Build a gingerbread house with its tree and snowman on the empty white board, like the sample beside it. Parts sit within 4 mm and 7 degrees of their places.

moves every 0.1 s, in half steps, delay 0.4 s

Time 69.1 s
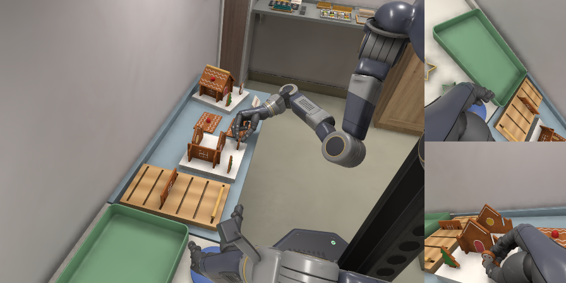C541 R531667446468560427405484528001t515538624i523555626m507554626r490543556l478541551e600640407 L508625329495537593569434530096t515512623i521394624m504394625r487393622l472396602e605606275

R496508498507500490500
R499508498507500493500
R500508497505500497500
R500504500504500499500
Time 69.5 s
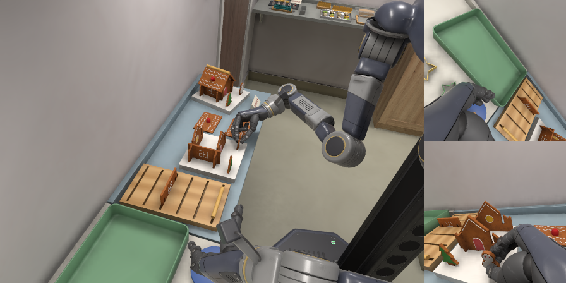C541 R531668446471563428405488528001t515538624i523555626m507554626r490543556l478541551e600641407 L508625329495537593569434530096t515512623i521394624m504394625r487393622l472396602e605606275

R501500502
hold
hold
Rt499505498i500497499m499496498
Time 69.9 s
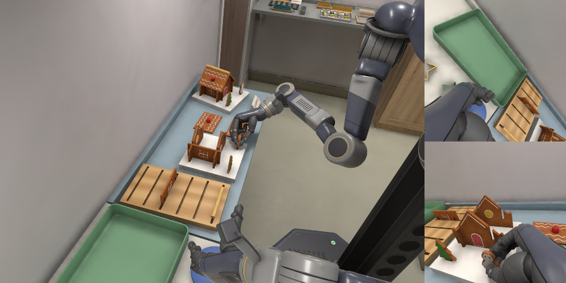C541 R530670445475568431404492527001t515538624i523555626m507554626r490543556l478541551e601640407 L508625329495537593569434530096t515512623i521394624m504394625r487393622l472396602e605606275

Rt499500500i500499500m500499500
Rt500499500i500502500m500502500
Rt500498500i500503500m500503500
Rt500497500i500504500m500504500
Rt500495500i500506500m500507500r500499502l500499501
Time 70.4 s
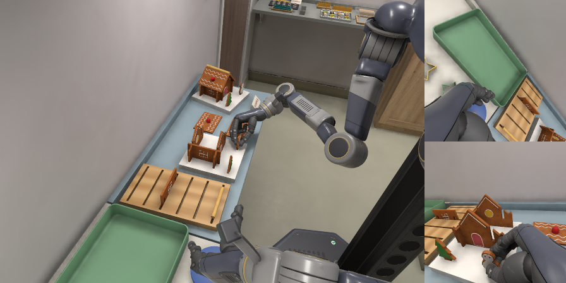C541 R530670445475569432404492527002t515538624i524555626m506554626r490543556l478541551e601640407 L508625329495537593569434530096t515512623i521394624m504394625r487393622l472396602e605606275

Rt500497500i500504500r500497503l501498505
Rm500503500r500498506l500499504
Rr500499504l500499503
Rl501499504
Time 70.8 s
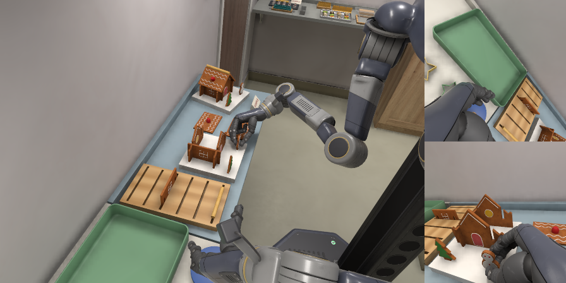C541 R530670445475569432404492527007t515535624i524558626m506557626r490543556l478541551e601640407 L508625329495537593569434530096t515512623i521394624m504394625r487393622l472396602e605606275

Rm500500499r500500502l501499504
Rr500500502
Rr500500502
Rr500500502l500500501
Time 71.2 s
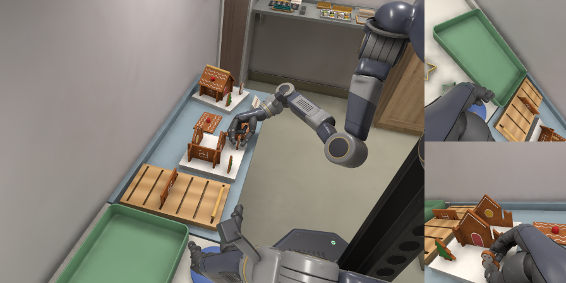C541 R530670445475569432404492527015t515532624i524562626m506562626r490540561l478540555e601640407 L508625329495537593569434530096t515512623i521394624m504394625r487393622l472396602e605606275

Rr500500502
Rr500500502
hold
hold
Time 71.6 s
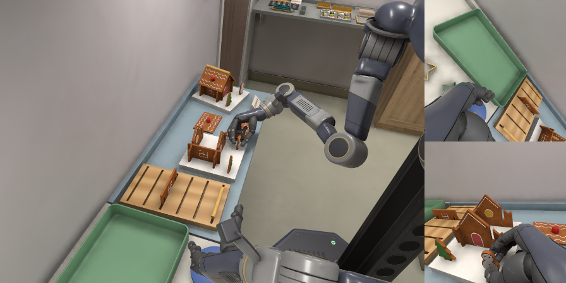C541 R530670445475569432404492527015t515532624i524562626m506562625r490540564l479539559e601640407 L508625329495537593569434530096t515512623i521394624m504394625r487393622l472396602e605606275

hold
hold
R503488500t500498500i500502499m500502500
R503474500
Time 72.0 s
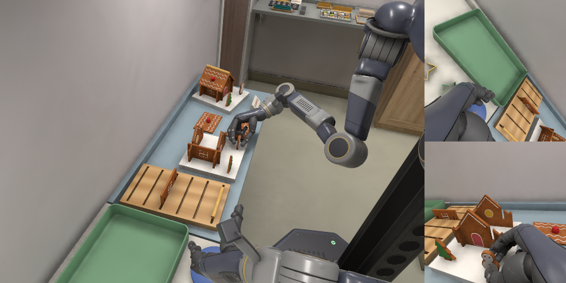C541 R530670445475569432404492527015t515532624i524562626m506562625r490540566l478539559e601640407 L508625329495537593569434530096t515512623i521394624m504394625r487393622l472396602e605606275

R501458502
R501446502
R499436498502500499500
R491434491505500497500
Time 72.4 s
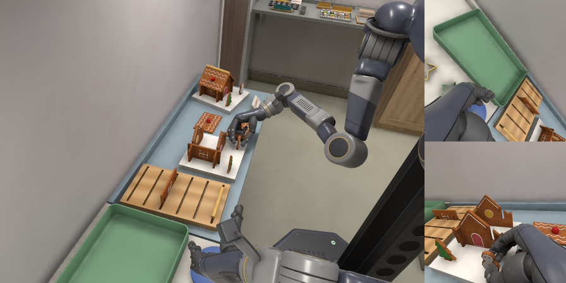C541 R530669445475569432404492527016t515532624i524562626m506562625r490540566l479539559e601640407 L508625329495537593569434530096t515512623i521394624m504394625r487393622l472396602e605606275

R474436474511500495500
R457440457515500494500
R441454441517500493500
R432472433517500493500e495470469
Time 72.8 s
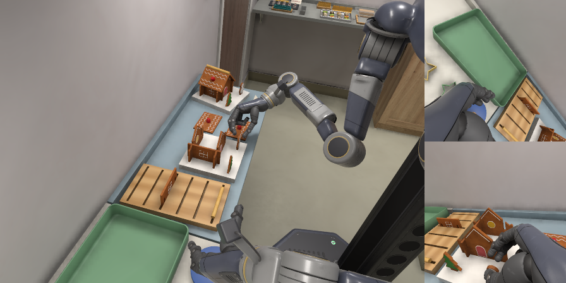C541 R530658445475569433404492527019t515530624i524564625m506564625r490540566l479539559e600640407 L508625329495537593569434530096t515512623i521394624m504394625r487393622l472396602e605606275

R427486429518500494500e495468469
R425496428518502494500
R426504427517502493500
R427510429517500493500
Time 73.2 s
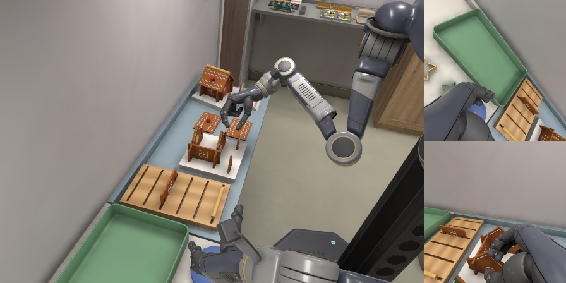C541 R521646436479577440404494526019t515530624i524564625m506564625r490540566l479539559e598637404 L508625329495537593569434530096t515512623i521394624m504394625r487393622l472396602e605606275

R429516431515500494500
R429522431515502494500
R429530431518502494500e471470491
R432536433518500494500
